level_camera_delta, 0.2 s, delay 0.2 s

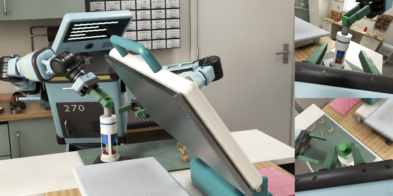R -154 376 1648, 73 65 -22, -29 1 -96, 35. L -82 439 1730, -66 6 -75, -75 0 66, 82. Camera 622, -1 22 98, 100 3 0

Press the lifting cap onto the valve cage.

R499502501499500499527 L500500500
